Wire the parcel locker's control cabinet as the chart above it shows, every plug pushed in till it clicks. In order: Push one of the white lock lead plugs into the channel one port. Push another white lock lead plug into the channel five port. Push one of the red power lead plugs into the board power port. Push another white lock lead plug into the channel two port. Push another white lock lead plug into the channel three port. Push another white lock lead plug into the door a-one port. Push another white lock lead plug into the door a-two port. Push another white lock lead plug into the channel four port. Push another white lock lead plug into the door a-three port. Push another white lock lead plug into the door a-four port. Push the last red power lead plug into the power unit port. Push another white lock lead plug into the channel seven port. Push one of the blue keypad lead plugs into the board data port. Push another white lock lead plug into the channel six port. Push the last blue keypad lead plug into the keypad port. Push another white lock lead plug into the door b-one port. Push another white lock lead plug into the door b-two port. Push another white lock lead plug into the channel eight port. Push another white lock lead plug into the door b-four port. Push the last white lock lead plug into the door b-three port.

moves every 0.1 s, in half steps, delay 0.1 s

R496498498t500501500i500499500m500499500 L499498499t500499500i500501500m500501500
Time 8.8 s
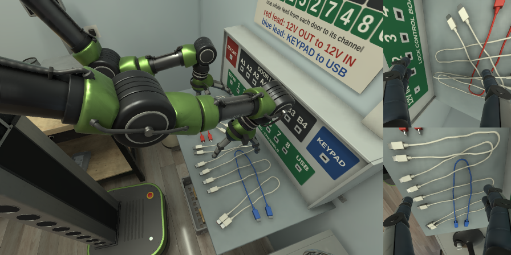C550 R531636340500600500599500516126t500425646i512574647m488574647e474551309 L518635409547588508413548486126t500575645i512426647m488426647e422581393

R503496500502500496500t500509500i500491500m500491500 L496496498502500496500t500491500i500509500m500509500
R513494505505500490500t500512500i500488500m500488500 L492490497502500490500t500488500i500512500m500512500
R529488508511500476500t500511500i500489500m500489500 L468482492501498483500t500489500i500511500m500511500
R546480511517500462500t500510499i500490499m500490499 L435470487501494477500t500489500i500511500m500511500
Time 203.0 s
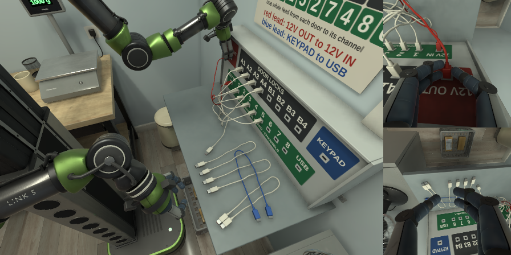C550 R486622299539588528465485593024t500479645i512519646m488520647e383560257 L535607454525597502480503598016t500518645i512485646m488483646e446576408

R522518553582600503500 L369450451515498461500t500503500i500497500m500498500
R522520553582606508500 L336464437517496459500t500499500
R524520552579610514500 L318484429515496464500t500499500
R525522553577610521500 L313500424512498469500
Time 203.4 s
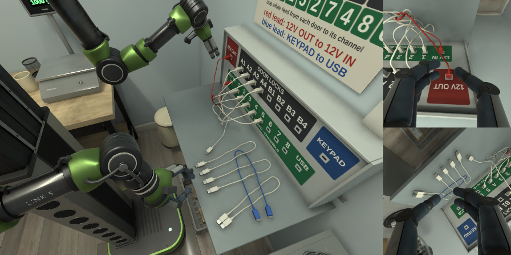C550 R491625308556573539514445583024t500479645i512519646m488520647e386563260 L516600447544589510479500598025t500521645i512479646m488480646e424584400

R525524553571612526500 L314516422508500479500
R525526553568614532500 L316530421503502489500
R525526553561616539500 L318540424500504497500
R527528552557616546500 L321548424497506506500
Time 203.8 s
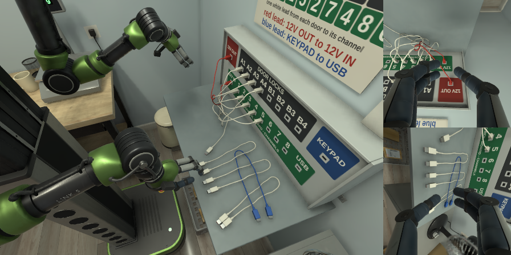C550 R495628316568568527560427532024t500479645i512519646m488520647e394569261 L487603435554583514479498598024t500521646i512480646m488480646e386583388

R527528552551616551500 L327558427495510515500
R528530550545614557500 L334566428494512522500
R528532550538614563500 L353568437494514525500
R530536549532612572500 L376566447494514525500
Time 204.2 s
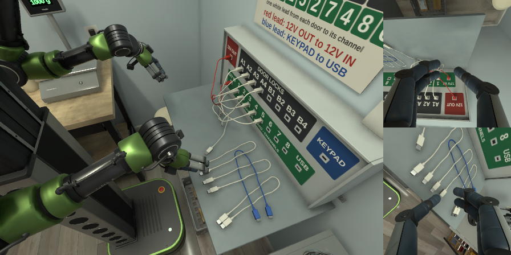C550 R500634325556583504577450461024t500479645i512519646m488520647e409579270 L457613422547588509485499599024t500521646i512480646m488480646e349566383

R531542548523608580500 L409554462495510521500
R531548545516600584500 L438540475497508517500
R530556541506584582500 L465524486
R527562535498566574500
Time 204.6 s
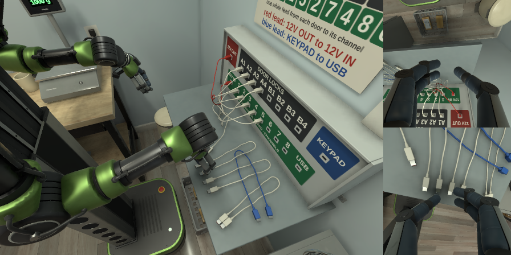C550 R503641331520598494560483422024t500479645i512519646m488520647e423584280 L445620417539592505489499599024t500521646i512480646m488480646e341559385

R520558525493540556500
R514548515493522537500
R505530506497508520500
L499500499
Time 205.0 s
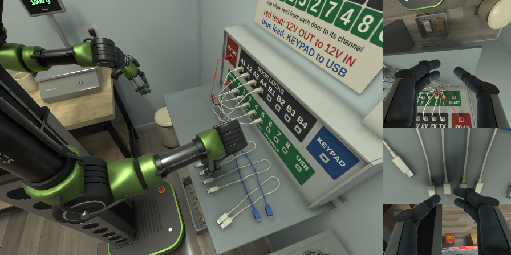C550 R506650335487599490543496410024t500479645i512519646m488520647e442586290 L444621417538593504490499600024t500521646i512480646m488480646e340558386

hold
hold
hold
hold
hold
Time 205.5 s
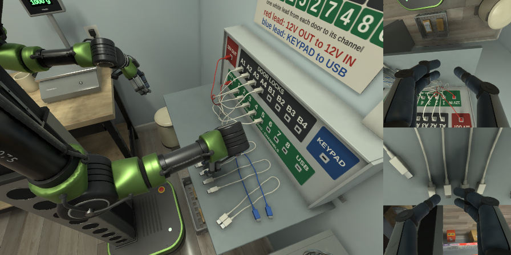C550 R506651335486598490543497410024t500479645i512519646m488520647e443586290 L444621417538593504490499600024t500521646i512480646m488480646e340558386

hold
R499500499 L500500497
hold
hold
hold
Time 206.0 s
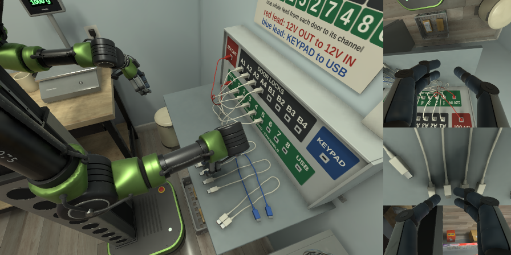C550 R506651335486598490543497410024t500479645i512519646m488520647e443586290 L444621416538593504490499600024t500521646i512480646m488480646e340558387

hold
R502510496t500502499m500498499
R502522493t500506498i500496499m500495498
R502534493t500502499i500499500m500498499
R500540497t500506498i500496499m500495499
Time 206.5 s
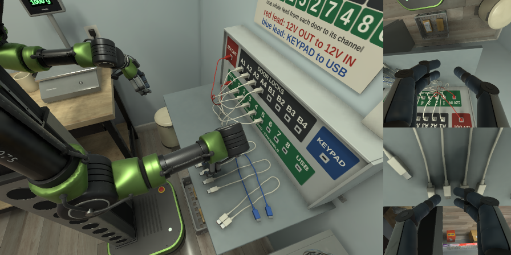C550 R506652334486598490543497410021t500481645i512519646m488519646e443586290 L444621416538593504490499600024t500521646i512480646m488480646e340558387

R500534500t500509497i500493498m500492498
R500526500t500510497
R500516500499500499500t500494503i500503502m500504502
Rt500491504
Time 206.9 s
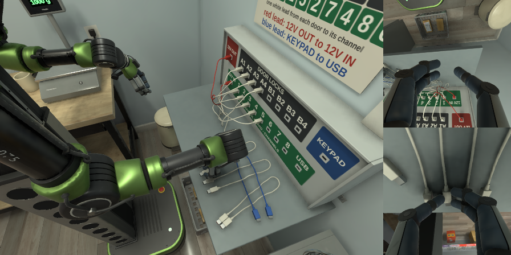C550 R506657334486598490543497410009t500488642i512515645m488513645e444586291 L444621416538593504490499600024t500521646i512480646m488480646e340558387

Rt500490504i500504502m500507503
hold
Rt500496501m500501500
R499504499i500503501
